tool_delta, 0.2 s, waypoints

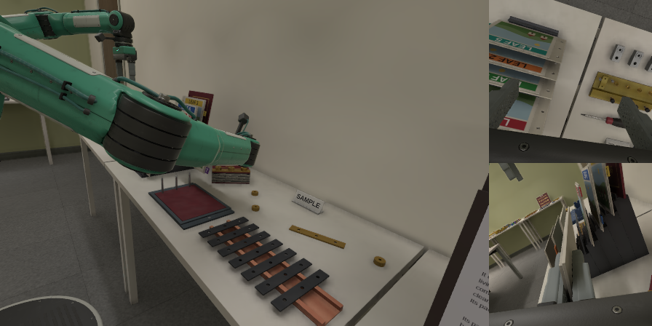R -117 193 854, -63 0 78, 74 31 59, 5. L -483 31 1112, 0 100 0, -71 0 71, 110. Base. Camera 395, 2 31 95, 100 -6 0

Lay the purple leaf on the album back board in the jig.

R494501487499499519495 L500500500 B500500500
